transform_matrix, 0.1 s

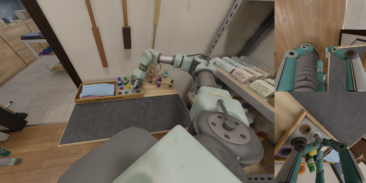R 513 -314 81, 10 44 -89, 21 87 46, 12, tips 0 -9 145, 15 7 146, -15 7 146. L 390 301 145, 18 1 -98, 98 1 18, 48, tips 0 32 147, 27 -16 147, -28 -16 147. Base. Head -36 46. Camera 90 -47 545, 56 -41 -72, -58 -81 0
right matrix: -0.973 0.205 0.105 0.513 0.230 0.866 0.444 -0.314 0.000 0.456 -0.890 0.081; gripper: 0.012; thumb: 0.000 -0.009 0.145; index: 0.015 0.007 0.146; middle: -0.015 0.007 0.146
left matrix: -0.010 0.984 0.179 0.390 1.000 0.009 0.006 0.301 0.005 0.179 -0.984 0.145; gripper: 0.048; thumb: 0.000 0.032 0.147; index: 0.027 -0.016 0.147; middle: -0.028 -0.016 0.147
base: 0.000 0.000 0.000
head: -0.621 0.800

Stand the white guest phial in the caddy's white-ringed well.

right matrix: -0.973 0.205 0.105 0.513 0.231 0.866 0.444 -0.313 0.000 0.456 -0.890 0.072; gripper: 0.000; thumb: 0.000 -0.007 0.144; index: 0.002 0.004 0.140; middle: -0.001 0.004 0.140
left matrix: -0.010 0.984 0.179 0.390 1.000 0.009 0.005 0.301 0.003 0.179 -0.984 0.145; middle: -0.027 -0.016 0.147
base: 0.000 0.000 0.001
